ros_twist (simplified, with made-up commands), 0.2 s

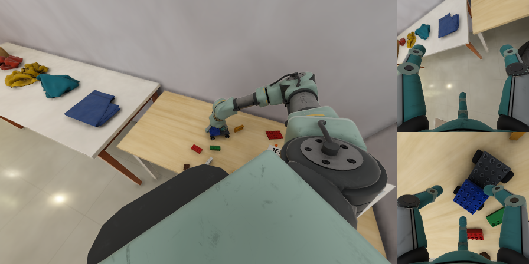R 471 -397 84, 29 -13 -95, -87 37 -32, 88, tips 0 -51 147, 45 26 147, -45 27 147. L 347 464 495, 66 -35 -66, -56 -82 -12, 142, tips 0 82 147, 71 -41 147, -71 -41 147. Base. Head -32 55. Camera 86 -38 757, 49 -30 -82, -53 -85 0

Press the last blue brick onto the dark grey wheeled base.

right_twist: {linear: {x: -0.041, y: 0.017, z: 0.004}, angular: {x: -0.03, y: -0.14, z: -0.01}}
right_gripper: {position: 0.080}
right_thumb: {thumb_x: 0.000, thumb_y: 0.020, thumb_z: -0.003}
right_index: {index_x: -0.009, index_y: -0.010, index_z: 0.000}
right_middle: {middle_x: 0.005, middle_y: -0.007, middle_z: 0.000}
left_twist: {linear: {x: 0.000, y: 0.000, z: 0.000}, angular: {x: 0.00, y: 0.00, z: 0.00}}
left_gripper: {position: 0.142}
left_thumb: {thumb_x: 0.000, thumb_y: 0.000, thumb_z: 0.000}
left_index: {index_x: 0.000, index_y: 0.000, index_z: 0.000}
left_middle: {middle_x: 0.000, middle_y: 0.000, middle_z: 0.000}
cmd_vel: {linear: {x: 0.000, y: 0.000}, angular: {z: 0.00}}
head: {pan: 0.00, tilt: 0.00}
